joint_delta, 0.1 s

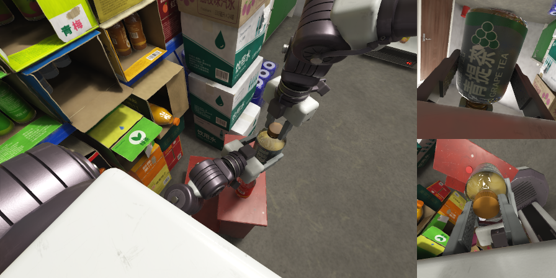R joints 123 -9 -126 92 -48 31 36, 479 60 864, 0 0 -100, -41 -91 0, 37. L joints -16 -1 -10 132 -14 -41 3, 478 60 791, 90 -36 -26, 37 93 0, 79. Torso joints 598. Camera 115 39 1298, 48 30 -83, 53 -85 0

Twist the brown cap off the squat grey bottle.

R506496492501512503221491 L499501500501499503501494
